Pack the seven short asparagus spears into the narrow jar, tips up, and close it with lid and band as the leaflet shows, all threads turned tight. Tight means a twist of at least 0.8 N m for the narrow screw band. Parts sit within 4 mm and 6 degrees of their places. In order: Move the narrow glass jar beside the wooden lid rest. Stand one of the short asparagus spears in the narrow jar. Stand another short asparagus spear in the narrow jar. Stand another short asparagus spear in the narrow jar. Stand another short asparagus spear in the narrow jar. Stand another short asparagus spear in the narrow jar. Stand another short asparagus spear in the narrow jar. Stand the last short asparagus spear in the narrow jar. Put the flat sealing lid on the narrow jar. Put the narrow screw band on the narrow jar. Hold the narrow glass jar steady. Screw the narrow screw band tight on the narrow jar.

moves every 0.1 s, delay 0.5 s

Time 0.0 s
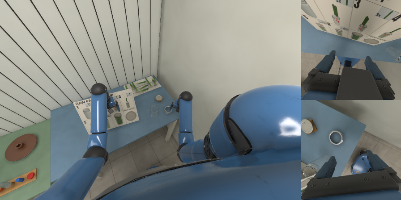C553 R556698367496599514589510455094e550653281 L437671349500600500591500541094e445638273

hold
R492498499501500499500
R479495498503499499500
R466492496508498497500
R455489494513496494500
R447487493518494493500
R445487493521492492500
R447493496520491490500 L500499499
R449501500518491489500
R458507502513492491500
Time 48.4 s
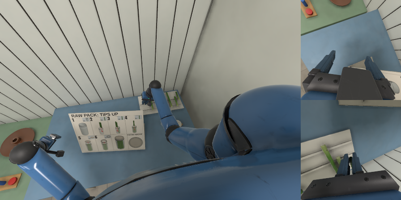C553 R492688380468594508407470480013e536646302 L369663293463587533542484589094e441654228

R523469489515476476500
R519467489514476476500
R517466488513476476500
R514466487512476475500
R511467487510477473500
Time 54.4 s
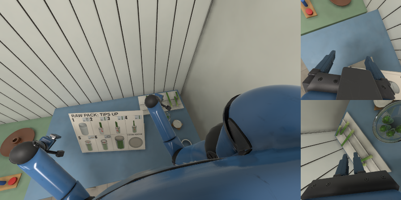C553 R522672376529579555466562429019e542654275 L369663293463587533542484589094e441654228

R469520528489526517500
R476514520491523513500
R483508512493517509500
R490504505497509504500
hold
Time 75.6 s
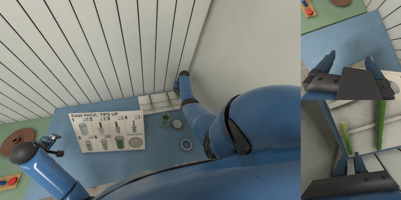C553 R563699423497597522401500489026e556625332 L369663293463587533542484589094e441654228

R501499500500500500484
hold
hold
hold
hold
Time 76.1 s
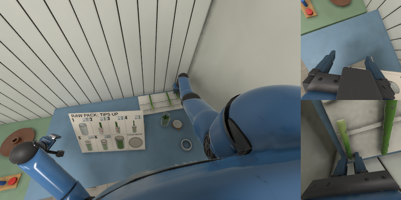C553 R563705424497597522401500489026e556620336 L369663293463587533542484589094e441654228

hold
hold
R500500500500500500496
hold
hold
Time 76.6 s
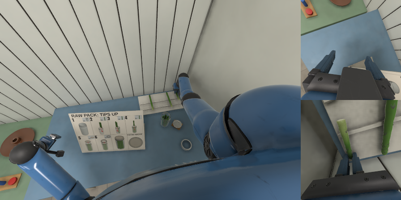C553 R563705424497597522401500489014e556620336 L369663293463587533542484589094e441654228

R500486499
R499472496
R497469492500502499500
R493472489500504499500
R484477484501508497500
R476481479503511494500
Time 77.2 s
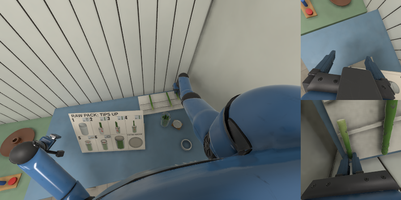C553 R563704424497597522401500489013e556620336 L369663293463587533542484589094e441654228

R472479474507512492500
R470473471511513492500
R470469467514513493500
R471466463515512493500
R472466459516511495500
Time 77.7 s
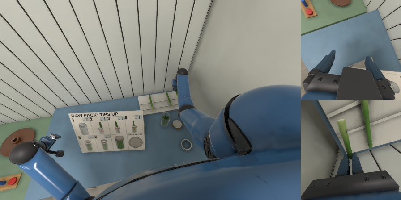C553 R557688416505597525400505500013e550635322 L369663293463587533542484589094e441654228

R473467457517509496500
R476469455517508498500
R477470453516507499500
R478474450515506500500
R478479447515505501500
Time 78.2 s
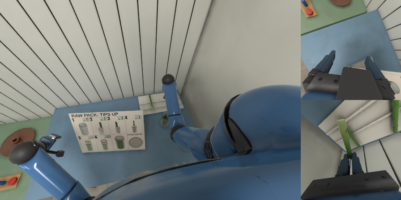C553 R542672400524587544404514523013e542646302 L369663293463587533542484589094e441654228

R479487448513503501500
R480494450510501501500
R484501458507500500500
R488506470504499500500
R493506484
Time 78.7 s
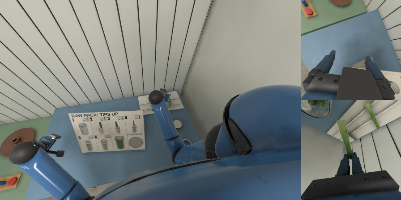C553 R529656373533569565408506539013e542654276 L369663293463587533542484589094e441654228

R497503495
R499501499
hold
R500500500500500499500
R503498500506500497500
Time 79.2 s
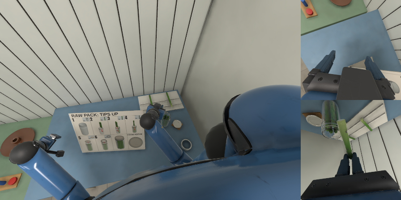C553 R519655351532559574408499540013e554654259 L369663293463587533542484589094e441654228

R507494499514500494500
R510492498519500491500
R512491497522500490500
R512491497524500490500
R511490497524500489500
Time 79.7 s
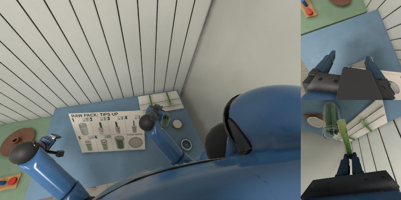C553 R519655350533558575409500540013e555654259 L369663293463587533542484589094e441654228

R510490496524500489500
R510490496524500490500
R510491495523500490500
R509494494521500490500
R506501495516500492500
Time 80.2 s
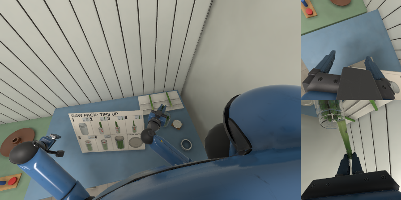C553 R526650349540513591409500541013e568651252 L369663293463587533542484589094e441654228

R504510497510500496500
R502517499505500498500
R501520500
R500521500
R500521500
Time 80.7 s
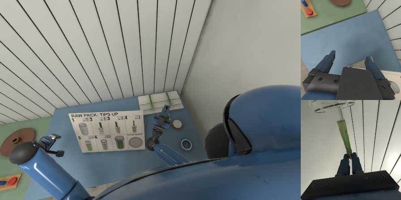C553 R530647346538472588408500540013e571650248 L369663293463587533542484589094e441654228

R500520500
R501521500
R501520500
R500517501500500500510
R500511501
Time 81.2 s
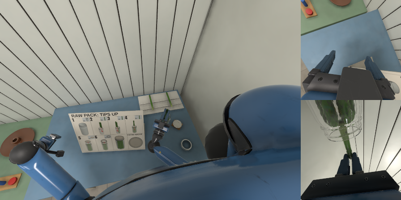C553 R531657346537464586408500540013e568651249 L369663293463587533542484589094e441654228

R500504500
hold
hold
hold
hold
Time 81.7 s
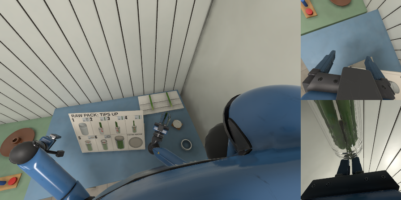C553 R531667346537464586408500540013e565652251 L369663293463587533542484589094e441654228

hold
R496492490 L510506500500502500500
R492484480499500501500 L522513500500504500500
R497481482499502504500 L532519497500506500500
R505481489499504507500 L540522495500507500500
